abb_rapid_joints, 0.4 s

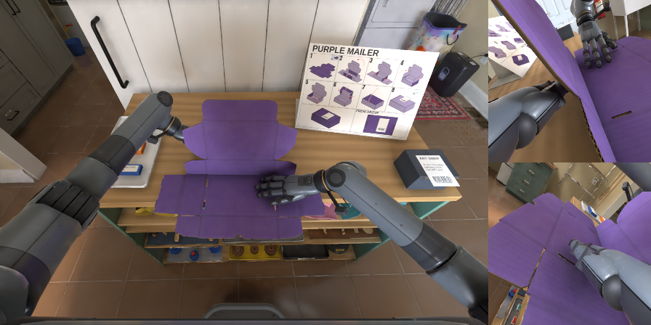R joints 8 45 -30 108 77 -56 -53, 461 -139 814, 4 15 -99, 20 97 16, 29, tips 58 103 74, 33 142 97, 6 154 100, -22 143 98. L joints 42 30 -29 61 87 -82 -60, 596 146 861, -23 -12 -97, -17 98 -8, 27, tips 60 -102 74, 33 -143 96, 6 -148 107, -22 -144 97. Torso joints 718. Base. Head 0 53. Camera 122 0 1465, 61 0 -79, 0 -100 0
T_ROB_R: MoveAbsJ [7.5,45.3,-30.3,108.0,77.2,-56.2,-53.3], vmax, fine, tool0;
T_ROB_R: g_MoveTo 28.5;
T_ROB_R: Set_thumb [58.0,103.2,74.0];
T_ROB_R: Set_index [33.3,142.2,97.0];
T_ROB_R: Set_middle [5.6,154.3,99.8];
T_ROB_R: Set_ring [-21.7,142.8,97.5];
T_ROB_L: MoveAbsJ [42.5,29.7,-29.1,61.3,87.4,-81.7,-59.9], vmax, fine, tool0;
T_ROB_L: g_MoveTo 27.4;
T_ROB_L: Set_thumb [60.5,-101.8,74.1];
T_ROB_L: Set_index [33.4,-143.1,96.1];
T_ROB_L: Set_middle [5.6,-148.2,107.2];
T_ROB_L: Set_ring [-21.9,-144.3,97.1];
Set_torso [718.1];
Set_base [0.0,0.0,0.0];
Set_head [0.0,52.7];

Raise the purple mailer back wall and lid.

T_ROB_R: MoveAbsJ [8.7,45.1,-32.0,106.9,74.1,-57.0,-50.3], vmax, fine, tool0;
T_ROB_R: g_MoveTo 12.8;
T_ROB_R: Set_thumb [58.1,103.2,74.2];
T_ROB_R: Set_index [32.4,138.1,101.1];
T_ROB_R: Set_middle [5.6,140.2,112.9];
T_ROB_R: Set_ring [-21.3,138.7,101.7];
T_ROB_L: MoveAbsJ [42.4,30.9,-25.3,54.2,87.1,-75.4,-72.4], vmax, fine, tool0;
T_ROB_L: g_MoveTo 27.9;
T_ROB_L: Set_thumb [59.5,-102.3,73.7];
T_ROB_L: Set_index [33.5,-143.1,96.2];
T_ROB_L: Set_middle [5.6,-152.9,101.4];
T_ROB_L: Set_ring [-21.5,-144.2,97.2];
